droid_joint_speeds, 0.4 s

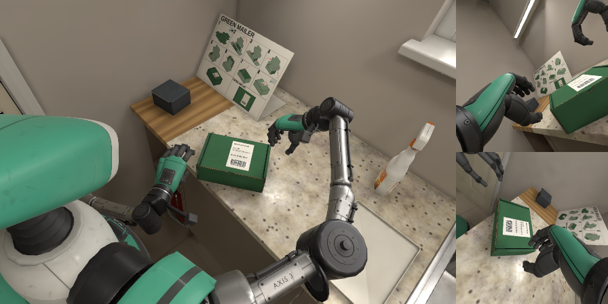R joints 87 35 -73 62 110 -79 -56, 586 -144 1087, 0 0 -100, 14 99 0, 37, tips 15 21 124, 22 72 125, 4 73 125, -13 74 122, -27 75 109. L joints 20 25 -70 132 -66 -98 68, 392 62 1046, 75 23 -61, -58 -18 -79, 51, tips 15 -14 125, 21 -80 126, 4 -80 125, -12 -81 122, -27 -83 110. Torso joints 325. Base. Camera 9 -299 1708, 56 33 -76, 56 -83 5

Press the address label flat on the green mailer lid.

[-0.01, 0.21, 0.03, 0.10, 0.05, -0.08, -0.08, 0.61, 0.000, 0.000, 0.000, 0.000, 0.000, 0.000, 0.000, 0.000, 0.000, 0.000, 0.000, 0.000, 0.000, 0.000, 0.000, 0.00, 0.01, 0.01, 0.01, 0.01, 0.00, 0.00, 0.47, 0.000, 0.000, 0.000, 0.000, 0.000, 0.000, 0.000, 0.000, 0.000, 0.000, 0.000, 0.000, 0.000, 0.000, 0.000, -0.002, 0.000, 0.000, 0.000]
